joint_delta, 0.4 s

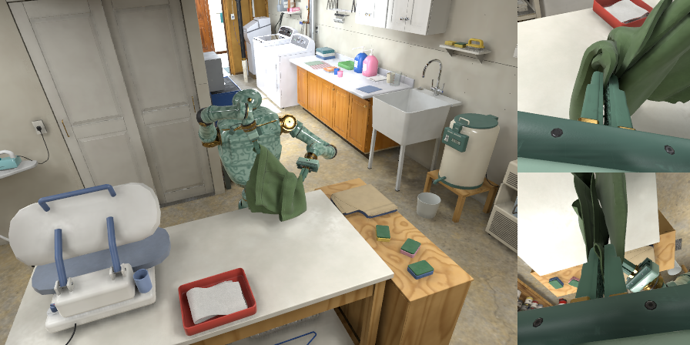R joints 143 8 -121 53 -69 114 -85, 522 -56 453, 0 23 -97, -100 6 1, 4. L joints 41 47 -25 124 78 -66 25, 531 155 251, 67 -63 -40, -68 -73 1, 4. Torso joints 341. Base. Camera 1886 -350 1162, -84 18 -51, 25 96 -8

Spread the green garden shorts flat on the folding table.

R501501500499500501498496 L502501498499501498499561 B500500500
